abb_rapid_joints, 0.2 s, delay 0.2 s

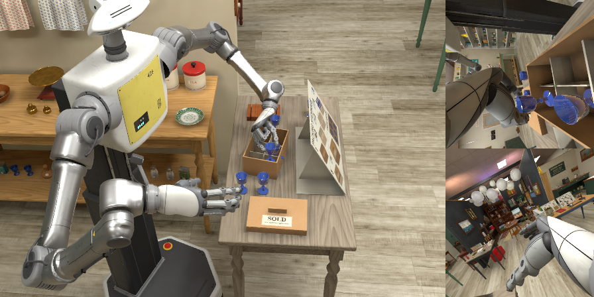R joints 15 57 22 115 -89 62 -127, 530 -291 1411, 22 88 -43, 98 -17 14, 104, tips 9 -10 133, 25 112 135, 7 113 135, -11 113 131. L joints -11 69 -29 90 -44 57 -1, 389 379 943, 62 -45 -64, 60 80 2, 24, tips 14 -21 134, 16 -74 136, 7 -49 67, -11 -46 60. Torso joints 918. Base. Camera 948 -977 2238, -37 65 -66, 89 45 -6
T_ROB_R: MoveAbsJ [14.9,57.4,22.3,115.4,-88.7,62.4,-127.2], vmax, fine, tool0;
T_ROB_R: g_MoveTo 103.7;
T_ROB_R: Set_thumb [8.8,-10.0,133.1];
T_ROB_R: Set_index [24.9,112.2,134.9];
T_ROB_R: Set_middle [6.5,112.7,135.3];
T_ROB_R: Set_ring [-11.4,113.1,131.4];
T_ROB_L: MoveAbsJ [-11.4,68.6,-28.9,90.4,-44.0,57.4,-1.3], vmax, fine, tool0;
T_ROB_L: g_MoveTo 24.1;
T_ROB_L: Set_thumb [13.7,-20.9,134.2];
T_ROB_L: Set_index [16.1,-73.9,135.6];
T_ROB_L: Set_middle [6.8,-48.5,67.4];
T_ROB_L: Set_ring [-11.1,-46.4,60.1];
Set_torso [917.7];
Set_base [0.0,0.0,0.0];

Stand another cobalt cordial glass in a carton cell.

T_ROB_R: MoveAbsJ [14.9,57.4,22.4,115.4,-88.7,62.4,-127.2], vmax, fine, tool0;
T_ROB_L: MoveAbsJ [-9.0,63.6,-32.1,83.2,-45.7,58.3,-5.3], vmax, fine, tool0;
T_ROB_L: g_MoveTo 8.8;
T_ROB_L: Set_thumb [11.7,-36.9,131.2];
T_ROB_L: Set_index [18.2,-58.0,131.6];
T_ROB_L: Set_middle [6.8,-48.5,67.8];
T_ROB_L: Set_ring [-11.1,-45.9,60.3];
